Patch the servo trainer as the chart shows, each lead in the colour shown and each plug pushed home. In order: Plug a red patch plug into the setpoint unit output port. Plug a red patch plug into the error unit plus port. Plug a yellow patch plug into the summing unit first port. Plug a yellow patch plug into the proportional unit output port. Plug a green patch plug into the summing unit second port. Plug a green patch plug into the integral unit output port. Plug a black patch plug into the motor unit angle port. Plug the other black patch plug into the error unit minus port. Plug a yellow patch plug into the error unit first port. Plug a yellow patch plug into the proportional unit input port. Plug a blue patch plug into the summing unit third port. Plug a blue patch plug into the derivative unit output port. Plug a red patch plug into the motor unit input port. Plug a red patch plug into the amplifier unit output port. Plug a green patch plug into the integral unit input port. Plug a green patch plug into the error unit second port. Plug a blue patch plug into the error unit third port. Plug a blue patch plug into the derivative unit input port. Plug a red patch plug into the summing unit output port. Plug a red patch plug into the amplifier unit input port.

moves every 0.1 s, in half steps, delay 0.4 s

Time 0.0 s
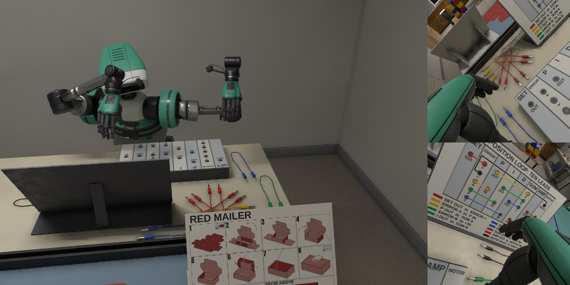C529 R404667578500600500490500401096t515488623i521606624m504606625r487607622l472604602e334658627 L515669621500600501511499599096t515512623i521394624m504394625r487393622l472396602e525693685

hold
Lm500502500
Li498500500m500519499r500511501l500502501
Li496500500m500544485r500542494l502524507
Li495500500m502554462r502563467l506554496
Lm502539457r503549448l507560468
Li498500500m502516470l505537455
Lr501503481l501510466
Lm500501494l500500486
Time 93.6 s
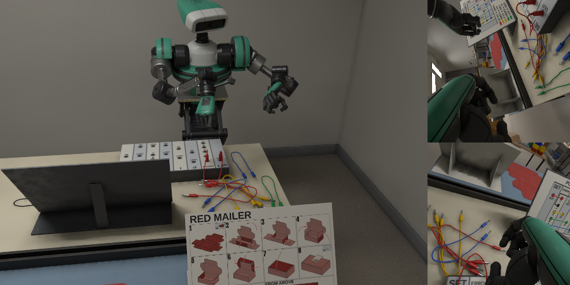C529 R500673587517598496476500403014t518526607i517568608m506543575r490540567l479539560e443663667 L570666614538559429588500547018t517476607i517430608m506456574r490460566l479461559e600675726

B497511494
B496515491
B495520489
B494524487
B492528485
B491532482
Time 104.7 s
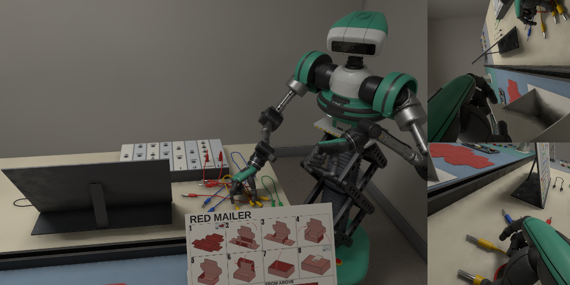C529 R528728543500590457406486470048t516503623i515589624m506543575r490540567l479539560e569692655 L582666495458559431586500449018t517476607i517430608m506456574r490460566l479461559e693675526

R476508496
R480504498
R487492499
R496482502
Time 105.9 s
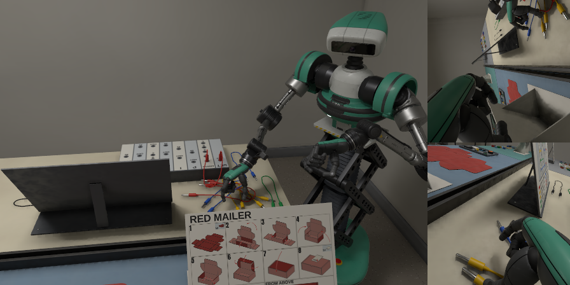C529 R520723541500590457405486470046t513505623i515589624m506543575r490540567l479539560e567688651 L582666495458559431586500449018t517476607i517430608m506456574r490460566l479461559e693675526

R501500501501500499500t500503496i500494492
R503500503501500496500t501508489i501489484
R506500503501502493500t501511485i501490486
R507500504501504490500t501511488i501491493e496494499
R510500504501504487500t501511493i501490498
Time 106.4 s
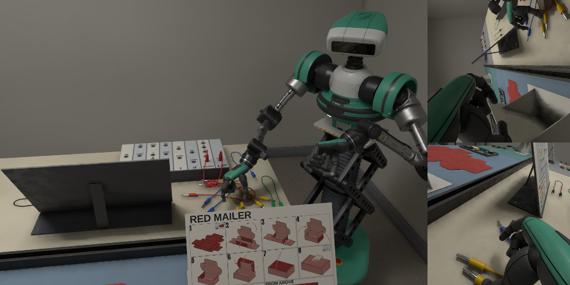C529 R521723541500591458405487470044t515505622i515586622m506543575r490540567l479539560e567688651 L582666495458559431586500449018t517476607i517430608m506456574r490460566l479461559e693675526

R509498505501504487500t501509498i501494500
R511500505503504489500t501503499i501495499
R514500505500506492500i500498500
R517500508498510493500t500499500
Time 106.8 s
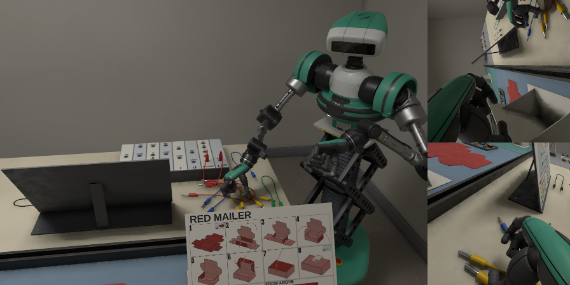C529 R522724541505591458404492472026t516518608i516574608m506543575r490540567l479539560e567688651 L582666494458559431586500449018t517476607i517430608m506456574r490460566l479461559e693675526

R519502509497512497500t500503500
R519502509496512499500t500501500i501498499m500500499r500500499
R519502509496512499500t500504499i501494498m500500497r500500497l500500498
R514500508496512499500t500501500i500499500m500500499r500500499l501500500
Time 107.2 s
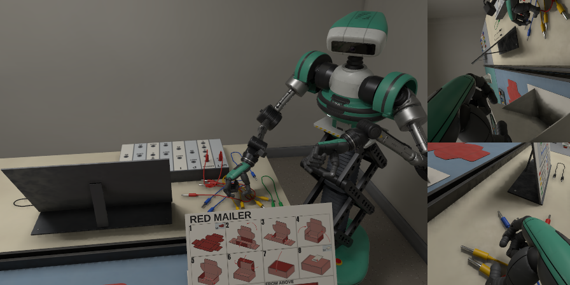C529 R525724543510590458403499476018t517523606i517568608m506543575r490540567l479539560e567688651 L582666494458559431586500449018t517476607i517430608m506456574r490460566l479461559e693675526

R513500507496512499500t500501500i499502501m500500501r500500501l500500501
R510502504496512499500
R509502503494512500500
R506502503497512500500
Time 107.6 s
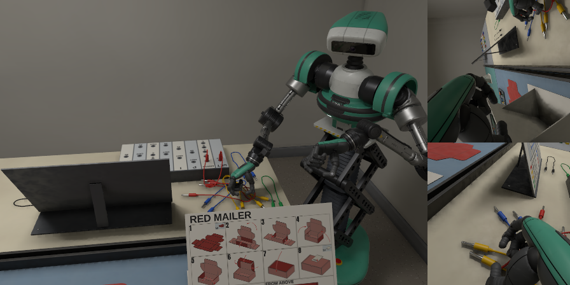C529 R529724545507589455401500485013t517526606i518564607m506543573r490540565l478539559e570691653 L582666495458559431586500449018t517476607i517430608m506456574r490460566l479461559e693675526

R504502501497510500500
hold
hold
hold
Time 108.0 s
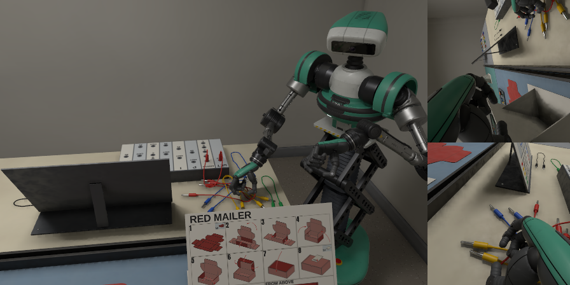C529 R530724545503587451400500494014t517526606i517567608m506543574r490540566l478539560e572693654 L582666495458559431586500449018t517476607i517430608m506456574r490460566l479461559e693675526

R497510497500498497500
R494520492500496494500
R491528486500494492500
R490534485500492492500
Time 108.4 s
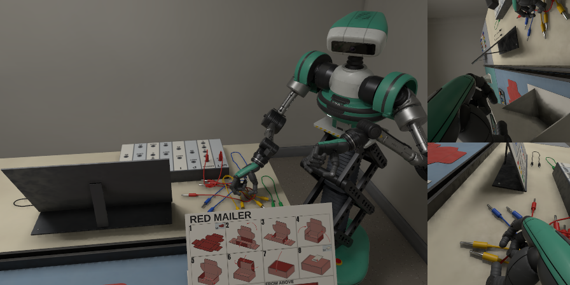C529 R531725545501587450400500497014t517526606i517567608m506543574r490540566l478539560e573694653 L582666495458559431586500449018t517476607i517430608m506456574r490460566l479461559e693675526

R491530489501494493500
R496524496
R500518500
R501518501
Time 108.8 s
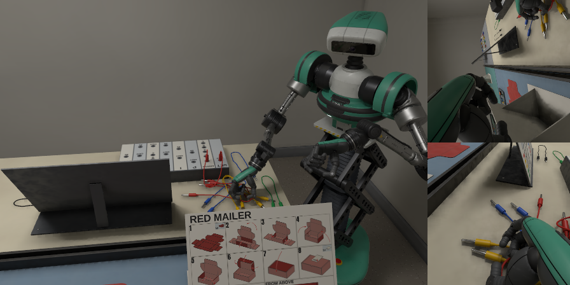C529 R529729543507586450400505494014t517526606i517567608m506543574r490540566l478539560e573693652 L582666495458559431586500449018t517476607i517430608m506456574r490460566l479461559e693675526

R500516500
R500516500
hold
R501514501
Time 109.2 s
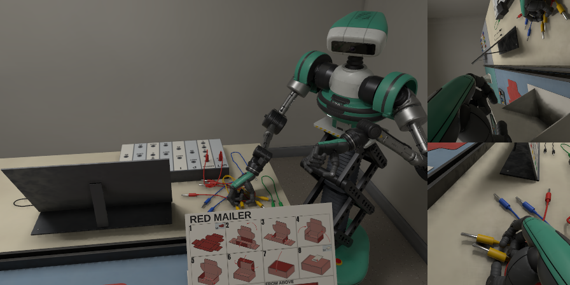C529 R529734542510586451401507492014t517526606i517567608m506543574r490540566l478539560e574693650 L582666495458559431586500449018t517476607i517430608m506456574r490460566l479461559e693675526

Ri500501501
hold
Rr500501500
Ri499502501
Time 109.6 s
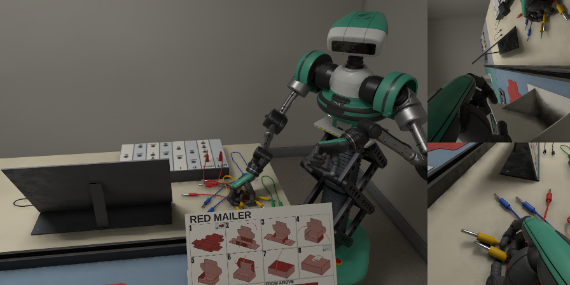C529 R528735542509587451400506492014t517526606i517567607m506543574r490540566l478539560e574693649 L582666495458559431586500449018t517476607i517430608m506456574r490460566l479461559e693675526

hold
hold
R501512501t500505500i500496501
R501510501
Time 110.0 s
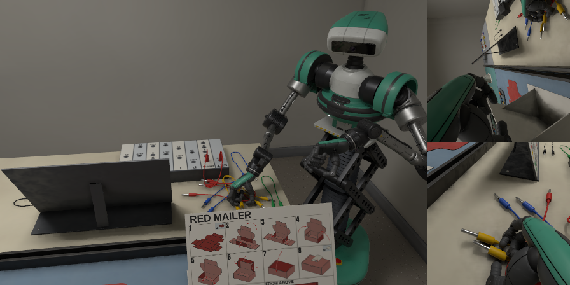C529 R529735542509587451400505492014t517526606i518567607m506543574r490540566l478539560e574693650 L582666495458559431586500449018t517476607i517430608m506456574r490460566l479461559e693675526

R501508501i500495500
Ri501495500e494498503
Rt501501500i501495500
Rt501502500i501495500
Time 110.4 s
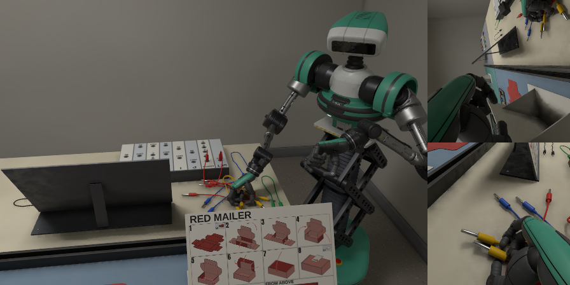C529 R529735542509587451400505492011t517528606i517566608m506543574r490540566l478539560e574693649 L582666495458559431586500449018t517476607i517430608m506456574r490460566l479461559e693675526

Rt500503500i500495500
Rt500503500i501495500
R500508500t500499500i500499500
Rt501507497i502492496m500500498r500500498l501500498
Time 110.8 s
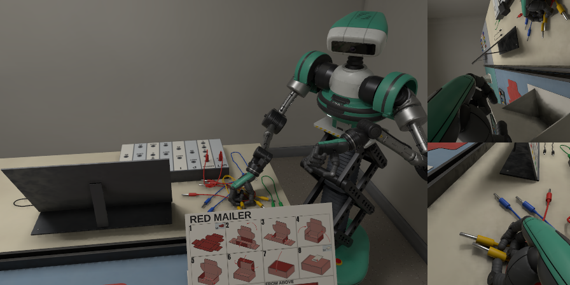C529 R529735542509587451400506492005t518532606i518560608m506543574r490540566l478539560e573693650 L582666495458559431586500449018t517476607i517430608m506456574r490460566l479461559e693675526

R500504500t501514492i502486491m500500497r500500497
R501498501t502518490i503483489m500500497r500500497l501500497
R501486501501498501500m500500497r500500497
R501470501504492507500m500500497r500500497l501500498
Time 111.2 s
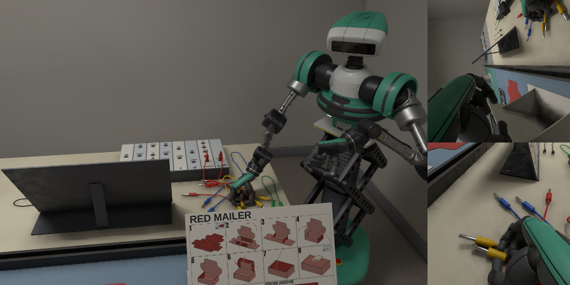C529 R529735542509587451400506492002t518533606i519558608m506543574r490540565l479539560e573692650 L582666495458559431586500449018t517476607i517430608m506456574r490460566l479461559e693675526

R503448500509484511500t502513493i501487492m500500497r500500497l500500498
R504434504516478512500t501508496i501491495m500500497r500500497l500500498
R507424507521474509500i501490495m500500497l500500498
R509420508523472508500m500500497r500501497l500501498
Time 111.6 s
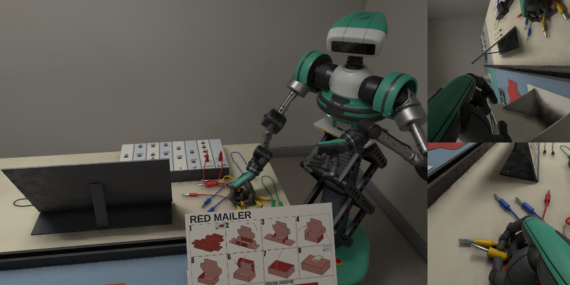C529 R529733542509587452401505491001t517535606i520557608m506544570r490540562l479539557e573692650 L582666494458559431586500449018t517476607i517430608m506456574r490460566l479461559e693675526

R513418510524470506500t501511495i501489494m500500497l500501498e466460492
R515418514526470508500t501513493i502487492l500501498e466456492
R517416516524470509500t502515492i503486491m500501498r500501499l500501498e469458492
R520418516523470511500t502516491i503484490
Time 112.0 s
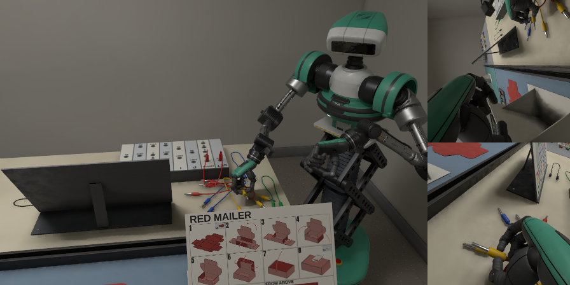C529 R530719544509593465403500475001t517534606i519557608m506544566r490540559l479540554e568689650 L582666495458559431586500449018t517476607i517430608m506456574r490460566l479461559e693675526

R520418519523470511500t502518489i502483488m500501499r500501499l500501499
R520418519522470512500i503483488r499501499
R522418518520470514500r499501499
R522418518520470516500
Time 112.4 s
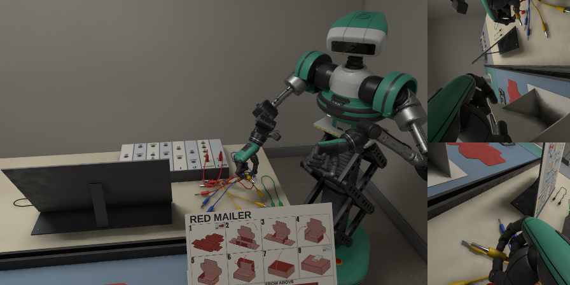C529 R533702547508598483411499455001t517534606i520557608m506544563r490541557l478541551e561680649 L582666495458559431586500449018t517476607i517430608m506456574r490460566l479461559e693675526

R520418516520472516500
R519418515519472518500
R516418512519472518500
R513418512518470519500e486444489
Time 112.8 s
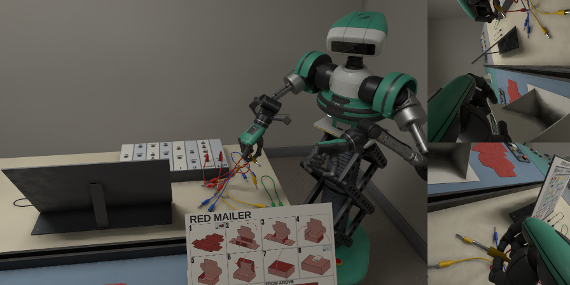C529 R537685552500600499423499437001t518535606i518557608m506545563r490542556l478542551e557672646 L582666495458559431586500449018t517476607i517430608m506456574r490460566l479461559e693675526

R510420510515470519500e487444490 L499504510500504500500
R507424507513472521500 L498512526499510501500
R506436503513472521500 L494520547497518503500
R503450500512472522500 L492528561499526504500
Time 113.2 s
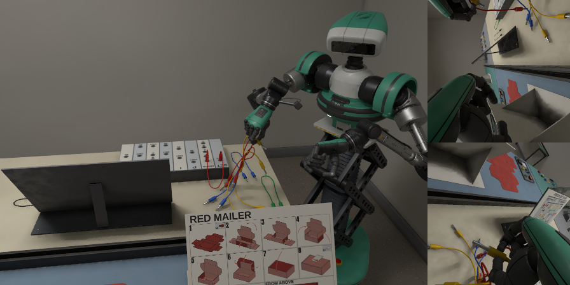C529 R540668555486598511438500422001t518535606i518557608m506545563r489542556l478542551e554662643 L582666494458559431586500449018t517476607i517430608m506456574r490460566l479461559e693675526

R501460499509472522500 L488534568499530504500
R500464500509470522500 L486534570497530506500
R501466501508470524500 L482532568497530506500
R501466501505472524500 L482532566497532506500
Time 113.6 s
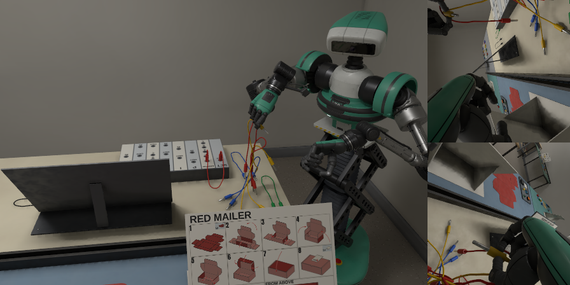C529 R540653556468593516456500410001t518535606i518557608m506545563r489542556l478542551e552652641 L580669502451558434580500441018t517476607i517430608m506456574r490460566l479461559e695676527

R501466501505472524500 L481530561497532506500
R501466501504472525500 L480528559499530504500
R501466501502470524500 L479528557499530504500
R500466500501470525500 L476526554496532504500
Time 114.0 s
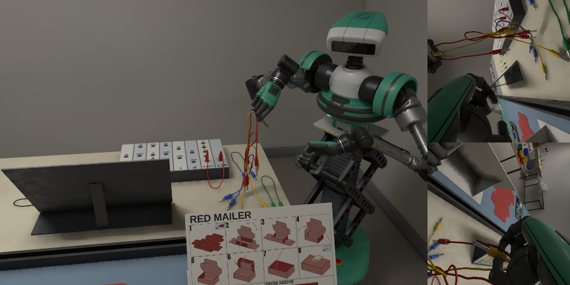C529 R540645556449585512476500403001t518535606i518557608m506545563r489542556l478542551e550647642 L577676517436554446565502424018t517476607i517430608m506456574r490460566l479461559e698679529

R500464500499472524500 L475524550496532504500
R501466501498472526500 L473522549499532504500
R501462501496472524500 L473522546499530504500
R501458501496472524500 L470522543497530506500
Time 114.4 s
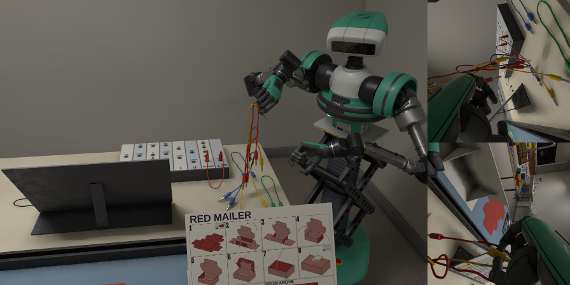C529 R539637556433574501498500400001t518535606i518557608m506545563r489542556l478542551e549644646 L572682530423551461547502412018t517476607i517430608m506456574r490460566l479461559e697682531

R501446501494470524500 L467522541497530506500
R501432501494470524500 L467520538499532504500
R501444501495478517500e493480519 L477512528497524503500
R501472501 L489504512
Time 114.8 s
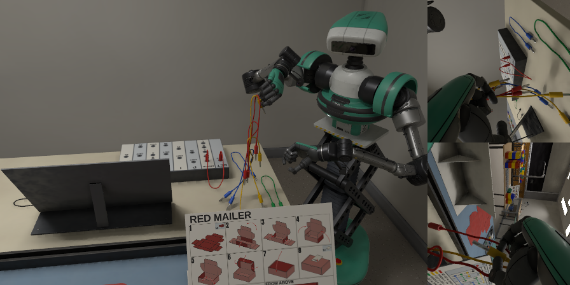C529 R539628555421559483521500402001t518535606i518557608m506545563r489542556l478542551e546643651 L564688541414547481523501403018t517476607i517430608m506456574r490460566l479461559e688687533

R500494500499498501500 L499502501500502500500
hold
hold
hold
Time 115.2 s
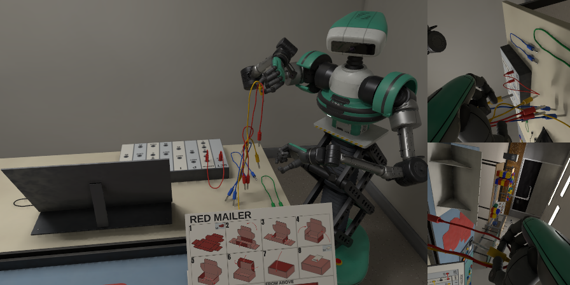C529 R539617555418548469536500407001t518535606i518557608m506545563r489542556l478542551e545640655 L559691548411545494506500400018t517476607i517430608m506456574r490460566l479461559e681689535

hold
R501482501499494504500 L493502507500506500500
R501468501497490509500 L486506515499512501500
R501474501497492509500 L489504512
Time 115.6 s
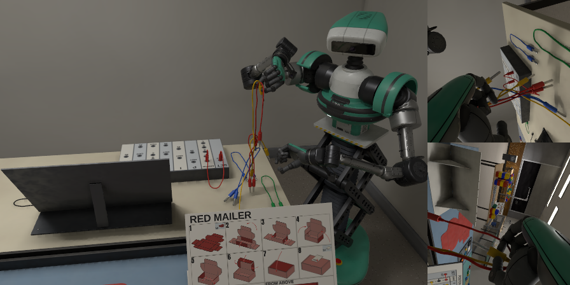C529 R539617555418548468536500407001t518535606i518557608m506545563r489542556l478542551e545640655 L559691547411545495506501400018t517476607i517430608m506456574r490460566l479461559e681689535

hold
hold
hold
hold
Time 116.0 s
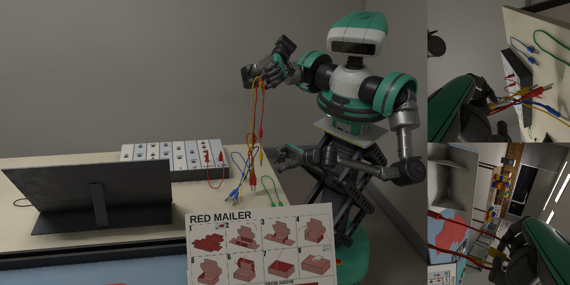C529 R539613554418545464540500408001t518535606i518557608m506545563r489542556l478542551e545639656 L557691549410544499501500400018t517476607i517430608m506456574r490460566l479461559e678689535

hold
hold
hold
hold
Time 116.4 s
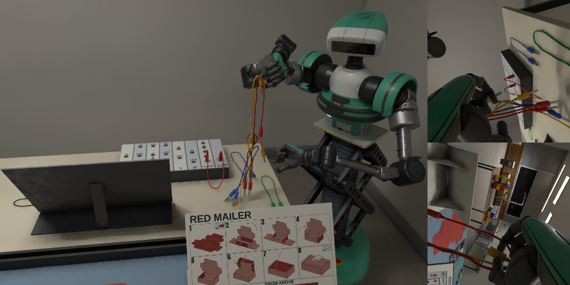C529 R539613554418544464541500409001t518535606i518557608m506545563r489542556l478542551e545639656 L557691549410544499501500400018t517476607i517430608m506456574r490460566l479461559e678689535

hold
hold
hold
hold
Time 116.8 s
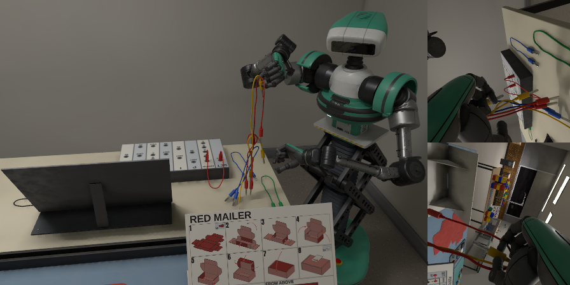C529 R539613554418544464540500409001t518535606i518557608m506545563r489542556l478542551e545639656 L557691549410544499501500400018t517476607i517430608m506456574r490460566l479461559e678689535

hold
hold
hold
hold
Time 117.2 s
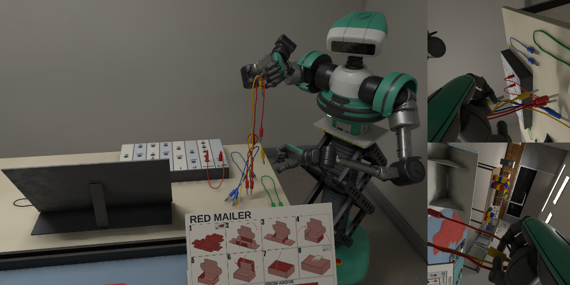C529 R539613554418544464540500409001t518535606i518557608m506545563r489542556l478542551e545639656 L557691549410544499501500400018t517476607i517430608m506456574r490460566l479461559e678689535

hold
hold
hold
hold
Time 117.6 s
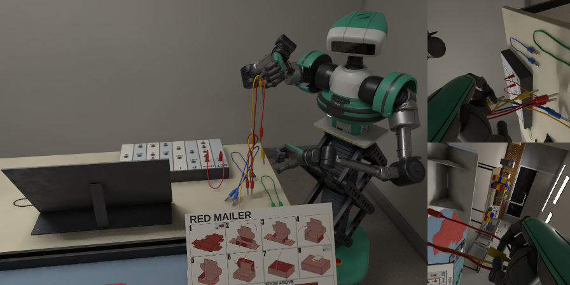C529 R539613554418544464540500409001t518535606i518557608m506545563r489542556l478542551e545639656 L557691549410544499501500400018t517476607i517430608m506456574r490460566l479461559e678689535

R496504499
R491512497
R486522495
R483526495
R480528492
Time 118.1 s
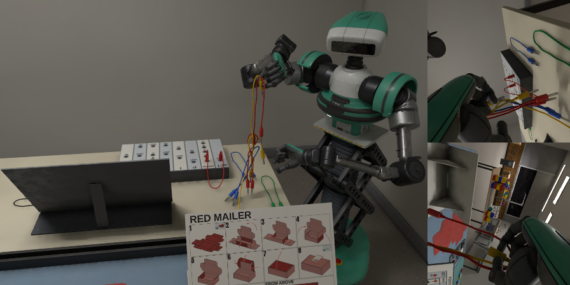C529 R539613554418544464541500409001t518535606i518557608m506545563r489542556l478542551e545639656 L557691549410544499501500400018t517476607i517430608m506456574r490460566l479461559e678689535

R480528492
R479528494
R477528492
R476526494
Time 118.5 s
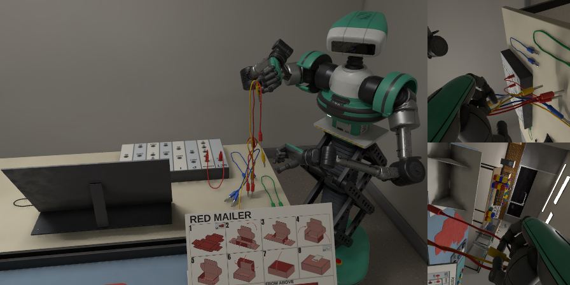C529 R535619553418544464541500409001t518535606i518557608m506545563r489542556l478542551e544642657 L557691549410544499501500400018t517476607i517430608m506456574r490460566l479461559e678689535

R476526494
R477526492
R477526492
R477528492
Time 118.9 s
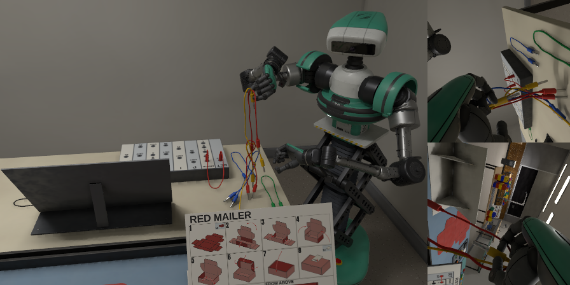C529 R530625551418544464541500409001t518535606i518557608m506545563r489542556l478542551e544645659 L557691549410544499501500400018t517476607i517430608m506456574r490460566l479461559e678689535

R477526492
R481520493
R486514498
R493506499
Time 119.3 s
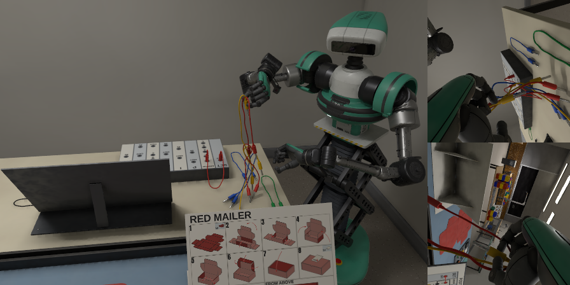C529 R525631550418544464540501409001t518535606i518557608m506545563r489542556l478542551e544649660 L557691549410544499501500400018t517476607i517430608m506456574r490460566l479461559e678689535

hold
hold
R501498501499500499500
hold
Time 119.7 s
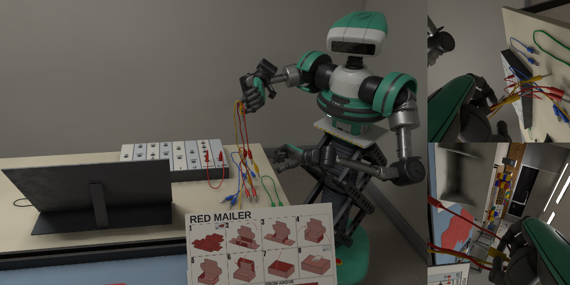C529 R522634549418544464541501409001t518535606i518557608m506545563r489542556l478542551e544650660 L557691549410544499501500400018t517476607i517430608m506456574r490460566l479461559e678689535

hold
hold
hold
hold
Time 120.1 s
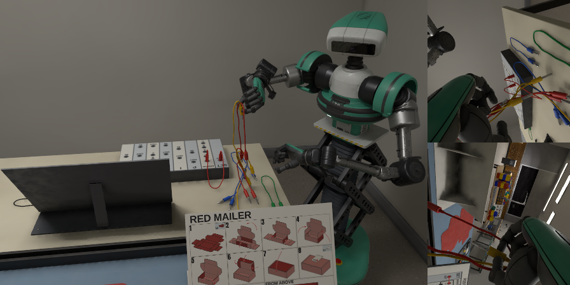C529 R522634549418544463541500409001t518535606i518557608m506545563r489542556l478542551e544650660 L557691549410544499501500400018t517476607i517430608m506456574r490460566l479461559e678689535

hold
hold
hold
hold
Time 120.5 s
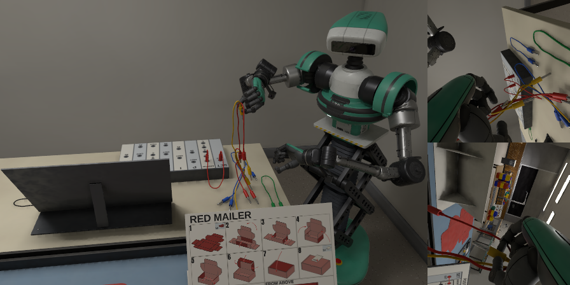C529 R522634549418544463541500409001t518535606i518557608m506545563r489542556l478542551e544650660 L557691549410544499501500400018t517476607i517430608m506456574r490460566l479461559e678689535

hold
hold
hold
hold
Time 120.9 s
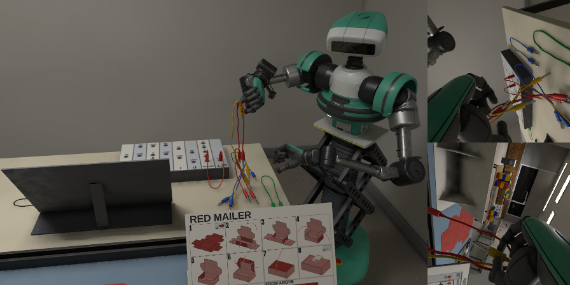C529 R522634549418544463541500409001t518535606i518557608m506545563r489542556l478542551e544650660 L557691549410544499501500400018t517476607i517430608m506456574r490460566l479461559e678689535

hold
hold
hold
hold
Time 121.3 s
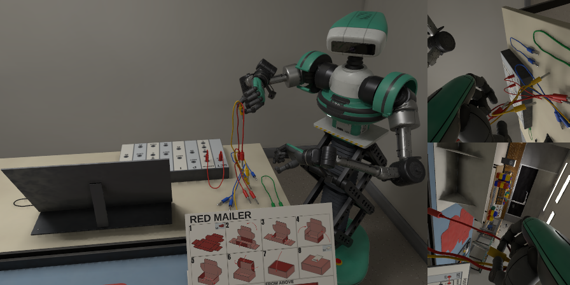C529 R522634549418544463541500409001t518535606i518557608m506545563r489542556l478542551e544650660 L557691549410544499501500400018t517476607i517430608m506456574r490460566l479461559e678689535

hold
hold
hold
R490508499501506496500 L506496497
